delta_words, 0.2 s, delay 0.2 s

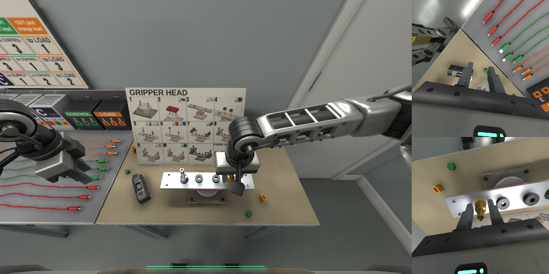R 81 421 193, 0 100 0, -100 0 -5, 33. L -350 371 183, 0 100 0, -54 0 84, 34. Base. Head 0 49. Camera 1360, 0 75 66, 100 0 0

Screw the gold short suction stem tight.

R right 0 ccw 51 L right 0 B500500500 E500500
